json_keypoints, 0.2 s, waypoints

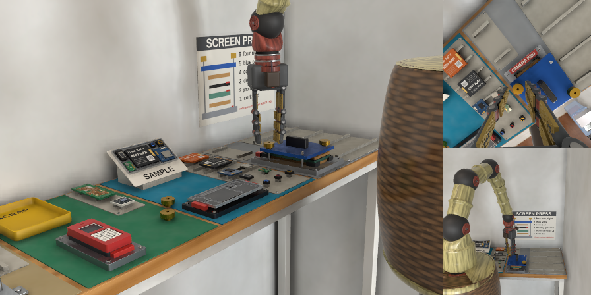R 574 -195 76, -1 -1 -100, -64 -77 1, 40. Base. Camera -94 852 366, 60 -76 -25, -79 -61 -2
{"arm": {"points": [575.3, -194.2, 196.1, 593.5, -172.1, 75.8, 555.2, -217.9, 76.4]}, "base": [0.0, 0.0, 0.000]}

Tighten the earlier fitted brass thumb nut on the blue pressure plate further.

{"arm": {"points": [574.2, -194.2, 187.4, 590.2, -170.1, 67.2, 558.1, -220.4, 67.7]}}
